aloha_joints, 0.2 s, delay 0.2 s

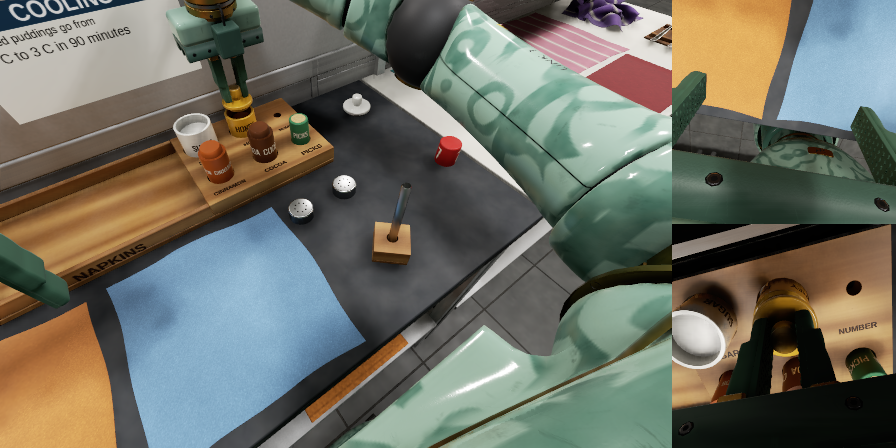R joints 104 19 -69 58 120 -128 82, 679 -168 107, 8 0 -100, 1 -100 0, 18. L joints 138 41 -94 126 155 -109 120, 389 139 181, 0 0 -100, 0 -100 0, 110. Torso joints 185. Base. Head -34 54. Camera 199 -40 386, 48 -33 -81, -57 -82 0
[2.411, 0.708, -1.634, 2.201, 2.706, -1.908, 2.093, 1.00, 1.813, 0.325, -1.199, 1.019, 2.096, -2.240, 1.439, 0.17, 0.185, 0.000, 0.000, 0.000, -0.601, 0.949]

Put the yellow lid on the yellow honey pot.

[2.411, 0.708, -1.634, 2.201, 2.706, -1.907, 2.093, 1.00, 1.801, 0.322, -1.197, 1.023, 2.080, -2.224, 1.433, 0.12, 0.185, 0.000, 0.000, 0.000, -0.601, 0.948]
